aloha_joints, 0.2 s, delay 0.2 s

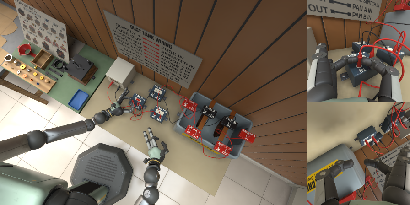R joints -40 14 36 123 -39 -23 -23, 393 -433 894, 80 1 -60, 31 84 43, 22, tips 0 -21 129, 23 100 131, 0 19 130, -23 103 129. L joints 23 -4 -65 45 19 24 117, 590 -198 828, 70 -71 -1, -71 -70 -1, 6, tips 0 15 129, 23 -84 143, 0 -9 132, -23 -78 145. Torso joints 820. Base. Camera 313 -423 1969, 26 8 -96, 26 -96 -1
[0.398, -0.068, -1.139, 0.787, 0.331, 0.414, 2.050, 0.05, 0.000, 0.015, 0.129, 0.023, -0.084, 0.143, 0.000, -0.009, 0.132, -0.023, -0.078, 0.145, -0.707, 0.249, 0.631, 2.150, -0.682, -0.396, -0.405, 0.18, 0.000, -0.021, 0.129, 0.023, 0.100, 0.131, 0.000, 0.019, 0.130, -0.023, 0.103, 0.129, 0.820, 0.000, 0.000, 0.000]

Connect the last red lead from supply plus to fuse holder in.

[0.399, -0.071, -1.138, 0.780, 0.331, 0.419, 2.050, 0.15, 0.000, 0.021, 0.129, 0.023, -0.093, 0.138, 0.000, -0.019, 0.131, -0.023, -0.089, 0.139, -0.708, 0.248, 0.631, 2.151, -0.681, -0.396, -0.406, 0.18, 0.000, -0.021, 0.129, 0.023, 0.103, 0.129, 0.000, 0.019, 0.130, -0.023, 0.103, 0.129, 0.821, 0.000, 0.000, 0.000]
